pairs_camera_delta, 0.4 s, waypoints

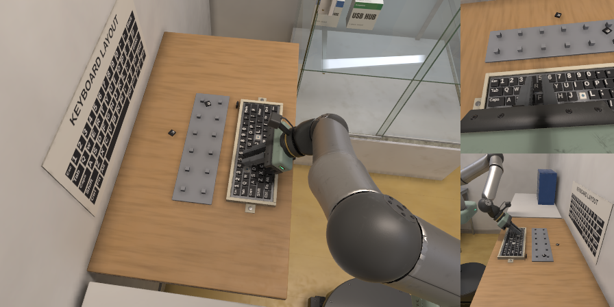R 45 9 869, -73 25 64, 13 -86 49, 15. Base. Camera 1652, -1 -49 -87

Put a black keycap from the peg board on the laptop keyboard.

position x=-1 y=+4 z=+8 rotation rx=-0.2 ry=-0.1 rz=+0.0 grip=+10 | base forward=+0 left=+0 turn_left=+0.0
